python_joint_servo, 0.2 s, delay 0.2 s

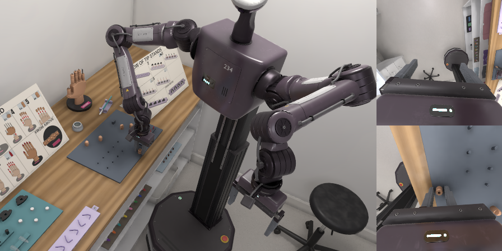R joints 55 61 -114 114 -42 -35 -65, 251 -244 867, 0 0 -100, 28 -96 0, 26. L joints -21 137 18 92 -77 43 114, 473 412 1324, 0 0 -100, 0 -100 0, 110. Torso joints 920. Base. Camera 1032 569 2064, -60 -44 -66, -69 71 15
right.servo_j([0.967, 1.072, -1.983, 1.989, -0.736, -0.607, -1.142])
right.gripper.move(0.026)
left.servo_j([-0.372, 2.398, 0.320, 1.600, -1.339, 0.750, 1.988])
left.gripper.move(0.110)
torso.move(0.920)
base.move(0.000, 0.000, 0.000)

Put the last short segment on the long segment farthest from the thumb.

right.servo_j([0.974, 1.082, -1.979, 2.005, -0.750, -0.609, -1.135])
right.gripper.move(0.000)
